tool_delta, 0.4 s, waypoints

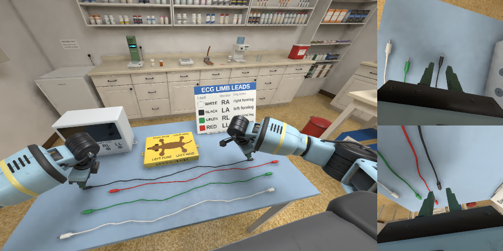R 290 504 401, 46 88 10, -21 0 98, 30. L -425 499 257, -40 91 -8, -20 -1 98, 30. Base. Camera 572, 0 63 78, 100 0 0

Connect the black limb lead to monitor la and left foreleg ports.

R501500505500500500500 L498500507500500501500 B500500500
